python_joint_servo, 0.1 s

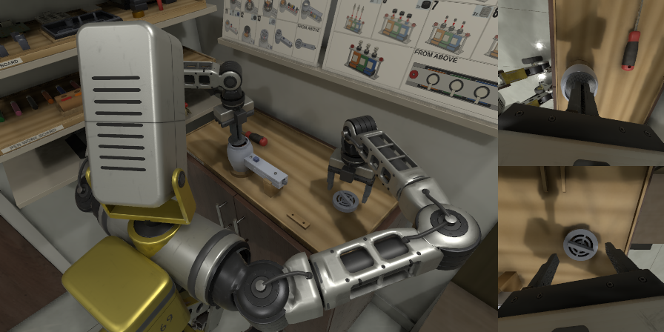R joints 101 46 -95 95 -82 92 -131, 471 -220 68, 0 0 -100, 0 -100 0, 88. L joints 129 29 -117 94 119 -85 123, 451 140 150, 3 7 -100, 92 -38 0, 4. Torso joints 268. Base. Camera -110 -346 683, 58 47 -67, 56 -82 -9
right.servo_j([1.766, 0.802, -1.663, 1.656, -1.431, 1.611, -2.293])
right.gripper.move(0.088)
left.servo_j([2.243, 0.505, -2.039, 1.644, 2.074, -1.489, 2.150])
left.gripper.move(0.004)
torso.move(0.268)
base.move(0.000, 0.000, 0.000)

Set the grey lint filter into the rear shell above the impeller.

left.servo_j([2.242, 0.507, -2.036, 1.642, 2.078, -1.492, 2.147])
left.gripper.move(0.000)
